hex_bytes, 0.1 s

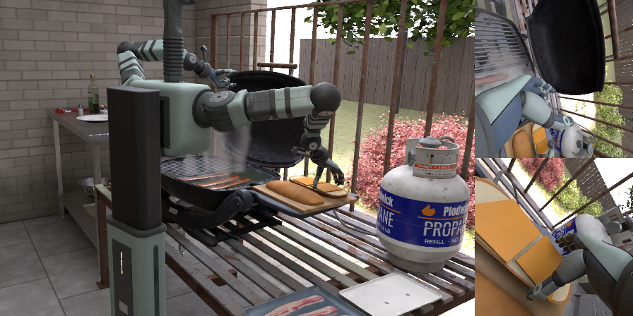R 334 469 1555, 2 100 1, 84 -2 55, 81, tips 13 -17 100, 18 95 101, 4 96 102, -11 96 99. L -11 114 1847, 100 -1 1, 0 -77 -64, 39, tips 12 -4 104, 13 -74 105, 6 -37 62, -8 -34 55. Base. Camera 772, 1 24 97, 100 -2 0

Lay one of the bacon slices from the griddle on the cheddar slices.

8237F078D8038027E4000800800800800800800800800800800800800800800800800800800835800800800800800800800800800800800800800800800
